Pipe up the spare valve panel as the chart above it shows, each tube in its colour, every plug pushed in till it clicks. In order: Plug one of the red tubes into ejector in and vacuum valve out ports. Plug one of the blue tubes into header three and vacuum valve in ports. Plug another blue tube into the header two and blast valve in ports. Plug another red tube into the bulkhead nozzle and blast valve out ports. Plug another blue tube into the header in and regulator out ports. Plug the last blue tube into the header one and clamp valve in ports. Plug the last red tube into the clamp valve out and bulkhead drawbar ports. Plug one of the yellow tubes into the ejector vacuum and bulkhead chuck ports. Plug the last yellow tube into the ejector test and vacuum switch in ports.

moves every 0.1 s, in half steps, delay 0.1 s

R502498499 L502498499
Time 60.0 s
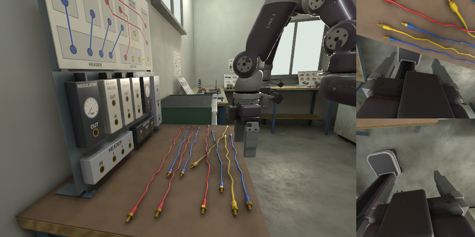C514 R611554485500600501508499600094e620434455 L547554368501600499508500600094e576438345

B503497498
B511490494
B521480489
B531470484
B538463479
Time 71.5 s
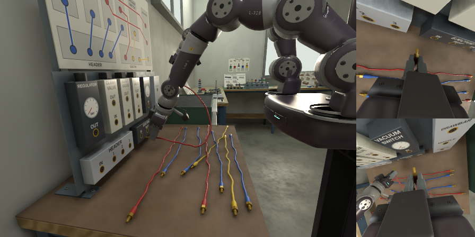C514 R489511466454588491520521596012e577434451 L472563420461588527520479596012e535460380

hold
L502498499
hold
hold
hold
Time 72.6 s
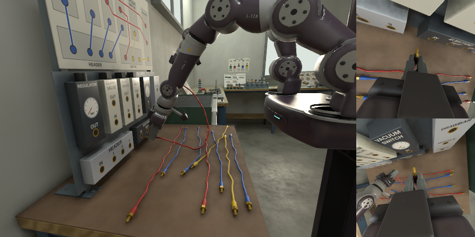C514 R489511466454588491520521596012e577434451 L471564424462588527520480596012e533463384

L489506540
L489504530
L488502521
L487500512500500500500
L484498505
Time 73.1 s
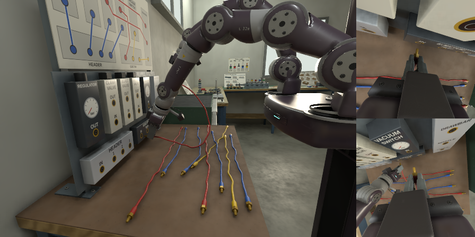C514 R489511466454588491520521596012e577433451 L467566433462588527521480596012e532469388

L482498503
L482498503
L486496501
L490498503
hold
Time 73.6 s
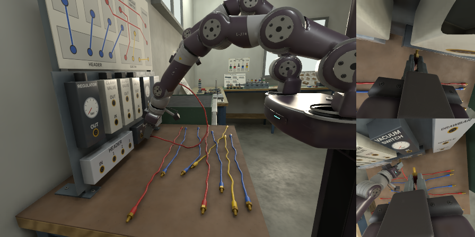C514 R490510466454588491520521596012e577434451 L464566434463589527521480596012e530472388

hold
L487498502
L481498504
L476498505
L469498505
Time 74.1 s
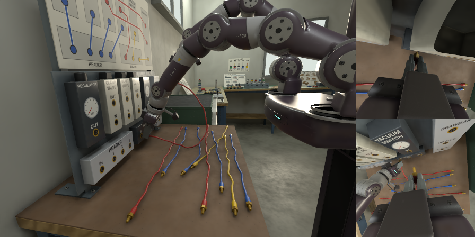C514 R490510466454588491520521596012e577434451 L463566434463589526521480596012e529474388

L463498507
L457500509
hold
hold
L474500504
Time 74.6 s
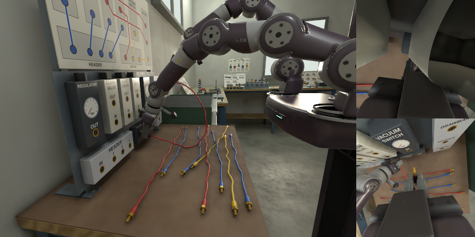C514 R491510466454588491520521596012e577434451 L461566435465590526521480596012e528476388

L485500503
L496500501
L506500498
L506500498
L506498498
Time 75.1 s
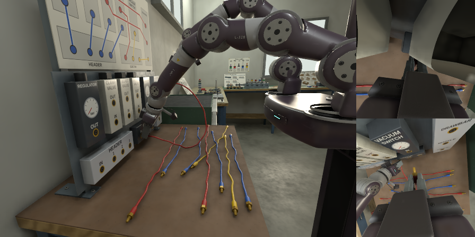C514 R489511466454588491520521596012e577434451 L461566435462588527521480596012e529473388

hold
L506498498
L506498498500500500513
hold
hold
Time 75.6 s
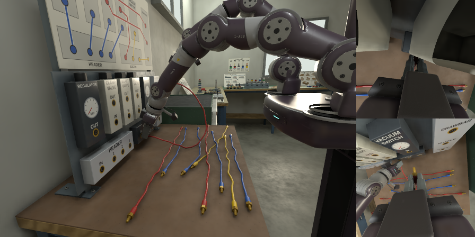C514 R489511466454588491520521596012e577433451 L462566435462589527521480596025e530472388

hold
hold
L502496499
L504492495
L509484489
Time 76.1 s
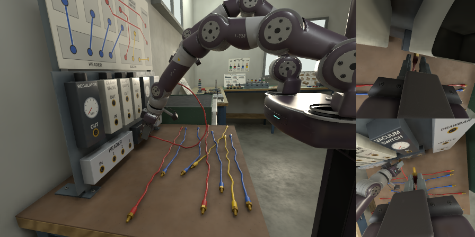C514 R489511466454588491520521596012e577434451 L462566435462588527521480596025e530472388

L511478477500496500500
R501498494 L512478455499490498500
R497500490 L511482430499482498500
R492502479 L509492407496474498500
R487506465 L507502391495464496500
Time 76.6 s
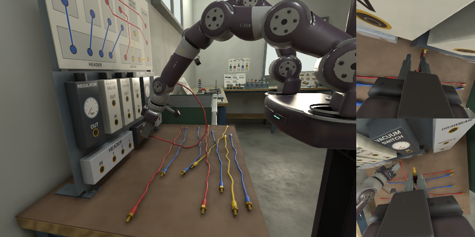C514 R489511465454588491521521596012e576434451 L465562423460589523511480597025e532463382

R479510451 L509508390495458496500
R473514443 L514510393495452496500
R471514439500500503500 L522510410492450496500e510498483
R471512439 L527510428492448496500e508500494
R476512446 L528508453493452497500
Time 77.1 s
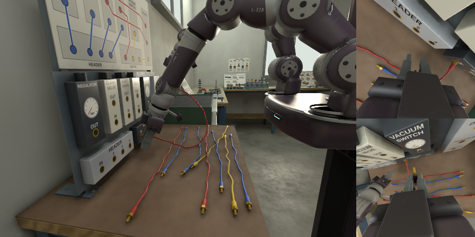C514 R481515450454588491520521596012e571437446 L469564396459591499467486593025e534460375

R479510454 L527508473493460497500
R487506468 L522506486495472496500
R492502479 L515502494496482498500
L509500499
L504498499500496500500
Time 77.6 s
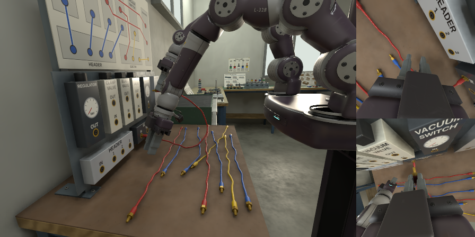C514 R477517442453588491520521596012e568438443 L473566392462591487446490584025e536461377

L502498499
hold
R499500496
R488502484501502502500
R477506472
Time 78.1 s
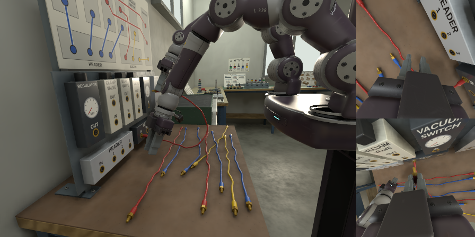C514 R476517441453588491521521596012e567439442 L473566392462592486446490583025e536461377

R470508462
R471510459
R473508466
R475504476500500503500 L503498500
R478502486
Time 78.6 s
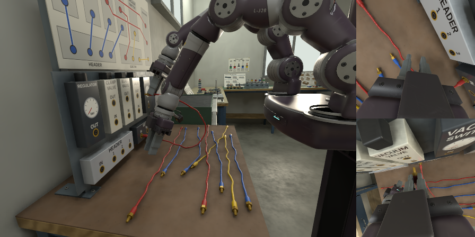C514 R469520433453588491521521596012e560443439 L473566392462592486446490583025e536461377

R481500494
R481498501
R482498503
R484496505
R487498502
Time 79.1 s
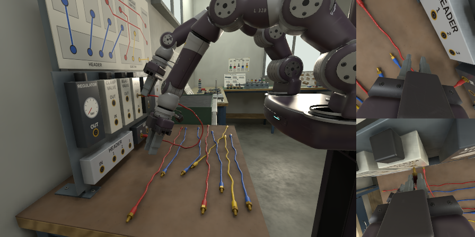C514 R463520432452587491521521596012e556447439 L473566392462592486446490583025e536461377

R492496503
hold
R497496502
hold
hold
R490496503
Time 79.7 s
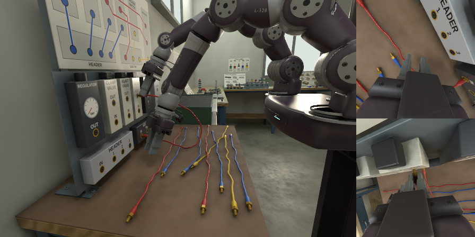C514 R462520432453588491521521596012e555448439 L473566392462592486446490583025e536461377

R482496506
R477496506
R473496507
R467496509
R464496509
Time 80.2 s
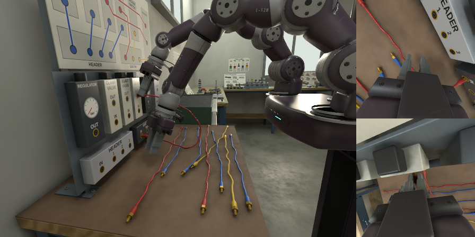C514 R460520433455589491521521596012e552451439 L474565392462591487446490583025e535461377

R467496509
hold
R476496508
R486496505
R498498501
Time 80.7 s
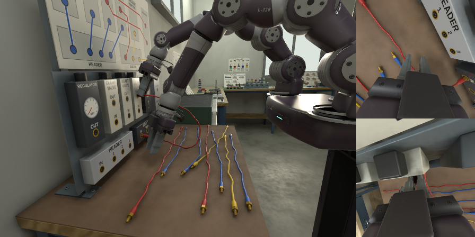C514 R460520432455589490521521596012e552451439 L474566392462591487446490583025e535461377

R507496500
R510496500
hold
hold
R507496500
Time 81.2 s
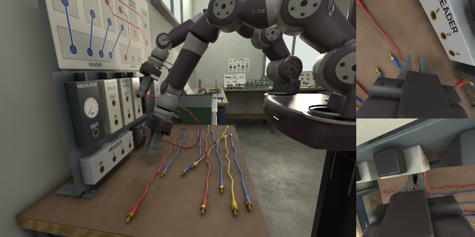C514 R460520432452587491520521596012e554448439 L473566392462592486446490583025e536461377

hold
R507496500500500500500
hold
R507496500500500500513
hold
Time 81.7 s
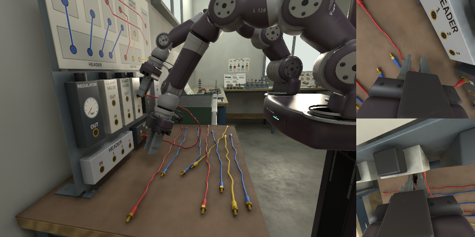C514 R460520432452587491520521596014e555448439 L473566392462592486446490583025e536461377

hold
hold
hold
R503496500
R508492501 L503498498
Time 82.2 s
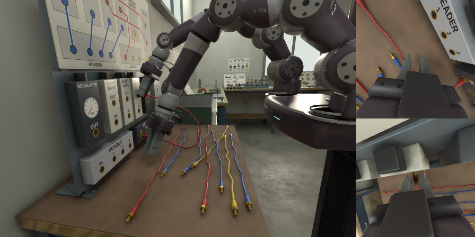C514 R461519433452587491520521596025e555448439 L473566392462592486446490583025e536461377

R516486505500502500500 L508498497498496501500
R524480512502506499500 L509500496498492501500
R534482527503518498500 L511500495499486498500
R543492546502528496500 L513502491499482498500
R550508565504538495500 L515504489497478500500
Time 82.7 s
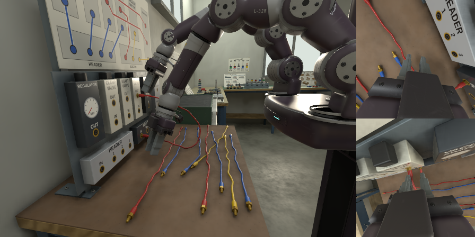C514 R468517440453588499535520592025e560443440 L475567390464591481437491577025e536461378

R557524579505548494500 L515504489496478498500
R561538587507554493500 L516504488496478498500
R562548589507554493500 L516504488496476498500
R561558587507554493500 L516504488496476498500
R561564584507554493500 L516504488497476500500
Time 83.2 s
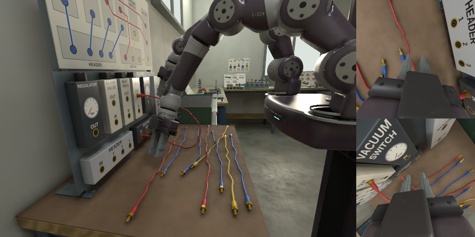C514 R484529463464590523574512566025e565442443 L479568387471591471421495562025e536464380

R560570583507552493500 L516502488497478500500
R560574580505552494500 L516504488496478498500
R558578577505550494500 L516504488496476498500
R557582575505548494500 L518504487496476498500
R556586571505546494500 L517502490499476498500
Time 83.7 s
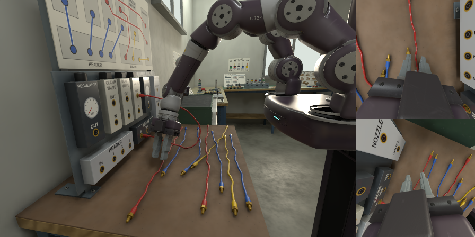C514 R498550483484591538596505528025e560451450 L483569385480590463410498544025e535466381

R552588566505542494500 L517502490497478500500
R549582558505538494500 L515504489497480500500
R542572551505534496500 L515504489496482498500
R531554537505526496500 L511500492499486498500
R521536522503516498500 L506500495499490498500
